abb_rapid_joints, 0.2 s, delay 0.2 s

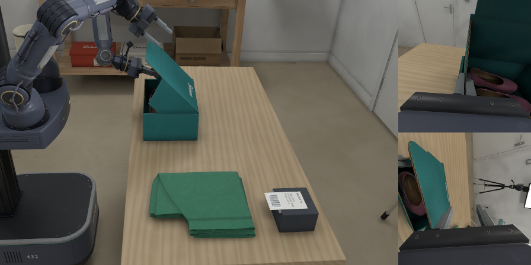R joints -3 34 53 91 94 -68 -16, 564 -11 365, 77 0 -64, 64 0 77, 56. L joints 1 44 17 129 23 -68 146, 540 124 153, 94 1 -33, 2 -100 3, 2. Torso joints 409. Base. Camera 521 -1537 926, 11 83 -54, 99 -10 5
T_ROB_R: MoveAbsJ [-2.8,34.1,52.6,91.1,94.2,-67.6,-15.7], vmax, fine, tool0;
T_ROB_R: g_MoveTo 56.0;
T_ROB_L: MoveAbsJ [1.4,43.8,16.9,128.9,22.5,-68.1,145.9], vmax, fine, tool0;
T_ROB_L: g_MoveTo 2.3;
Set_torso [409.0];
Set_base [0.0,0.0,0.0];

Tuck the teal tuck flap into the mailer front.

T_ROB_R: MoveAbsJ [-2.2,33.7,53.1,98.0,99.5,-69.0,-10.9], vmax, fine, tool0;
T_ROB_L: MoveAbsJ [1.4,43.6,16.8,128.5,23.2,-66.9,145.3], vmax, fine, tool0;
T_ROB_L: g_MoveTo 0.2;
Set_base [0.0,0.1,0.0];
